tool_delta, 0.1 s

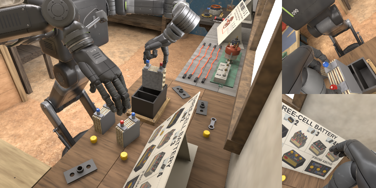R -78 331 421, 0 100 0, 81 0 -58, 96, tips 15 -12 123, 21 106 124, 4 106 125, -13 107 122, -28 104 102. L 65 412 757, 0 100 0, 92 0 -39, 45, tips 15 -7 125, 15 -88 126, 6 -45 63, -10 -43 56, -22 -42 51. Base. Camera 671, 1 61 80, 100 -2 0

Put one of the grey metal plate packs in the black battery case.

R500500499 L504489509500500508485t502461492i503538493m500500500r500500500l500500500 B500500500
